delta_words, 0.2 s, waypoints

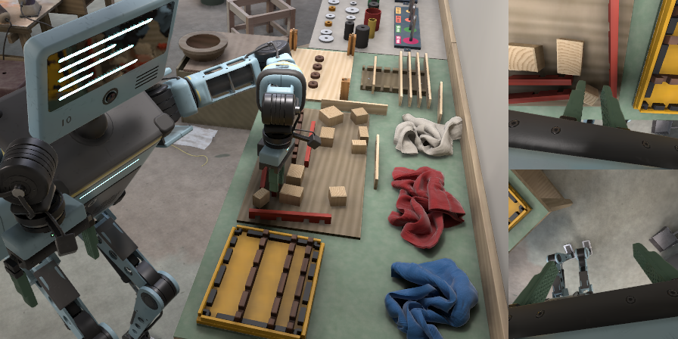R -308 658 566, 0 100 0, -60 0 -80, 110. L 50 838 1003, 0 100 -1, -40 -1 -92, 23. Base. Camera 930, 0 62 78, 100 1 0

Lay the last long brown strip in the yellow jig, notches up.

R right 0 tipaway 0 L right 14 down 1 away 53 ccw 18 B500500500
